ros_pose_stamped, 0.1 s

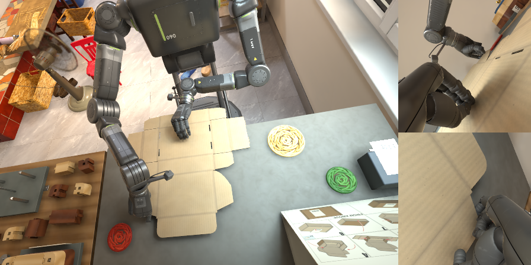R 594 -286 17, -29 -29 -91, 96 -9 -28, 29, tips 16 16 107, 16 78 108, 6 43 75, -10 40 66, -21 39 60. L 345 -110 15, 73 -6 -68, -57 48 -66, 0, tips 13 -45 122, 22 -51 126, 4 -51 126, -12 -51 122, -28 -53 109. Base. Camera 789 24 802, -49 -7 -87, 18 97 -17
right_pose: {position: {x: 0.5936, y: -0.2859, z: 0.0170}, orientation: {x: 0.708, y: 0.675, z: -0.208, w: 0.004}}
right_gripper: {position: 0.0293}
right_thumb: {thumb_x: 0.0160, thumb_y: 0.0162, thumb_z: 0.1068}
right_index: {index_x: 0.0159, index_y: 0.0777, index_z: 0.1076}
right_middle: {middle_x: 0.0060, middle_y: 0.0434, middle_z: 0.0745}
right_ring: {ring_x: -0.0100, ring_y: 0.0405, ring_z: 0.0660}
right_little: {little_x: -0.0215, little_y: 0.0390, little_z: 0.0600}
left_pose: {position: {x: 0.3453, y: -0.1095, z: 0.0151}, orientation: {x: -0.456, y: 0.794, z: -0.227, w: 0.332}}
left_gripper: {position: 0.0000}
left_thumb: {thumb_x: 0.0129, thumb_y: -0.0454, thumb_z: 0.1215}
left_index: {index_x: 0.0223, index_y: -0.0510, index_z: 0.1258}
left_middle: {middle_x: 0.0040, middle_y: -0.0514, middle_z: 0.1258}
left_ring: {ring_x: -0.0124, ring_y: -0.0511, ring_z: 0.1217}
left_little: {little_x: -0.0277, little_y: -0.0531, little_z: 0.1094}
base: {forward: 0.0000, left: 0.0000, turn_left: 0.000}

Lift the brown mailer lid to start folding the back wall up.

right_pose: {position: {x: 0.5883, y: -0.2859, z: 0.0320}, orientation: {x: 0.711, y: 0.673, z: -0.206, w: 0.004}}
right_gripper: {position: 0.0296}
right_thumb: {thumb_x: 0.0162, thumb_y: 0.0165, thumb_z: 0.1064}
right_index: {index_x: 0.0159, index_y: 0.0769, index_z: 0.1070}
right_middle: {middle_x: 0.0060, middle_y: 0.0433, middle_z: 0.0745}
right_ring: {ring_x: -0.0101, ring_y: 0.0408, ring_z: 0.0659}
right_little: {little_x: -0.0210, little_y: 0.0389, little_z: 0.0603}
left_pose: {position: {x: 0.3412, y: -0.1083, z: 0.0060}, orientation: {x: -0.455, y: 0.796, z: -0.225, w: 0.330}}
left_gripper: {position: 0.0004}
left_thumb: {thumb_x: 0.0159, thumb_y: -0.0584, thumb_z: 0.1160}
left_index: {index_x: 0.0204, index_y: -0.0391, index_z: 0.1213}
left_middle: {middle_x: 0.0045, middle_y: -0.0439, middle_z: 0.1228}
left_ring: {ring_x: -0.0124, ring_y: -0.0491, ring_z: 0.1217}
left_little: {little_x: -0.0277, little_y: -0.0511, little_z: 0.1094}
base: {forward: -0.0001, left: 0.0001, turn_left: 0.000}
